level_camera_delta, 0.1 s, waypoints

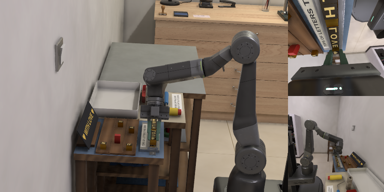R 72 863 1633, -2 84 -55, 100 0 -4, 21. Base. Camera 1711, 2 39 92, 100 -4 0

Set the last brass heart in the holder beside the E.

R500508503500500500493 B500501500
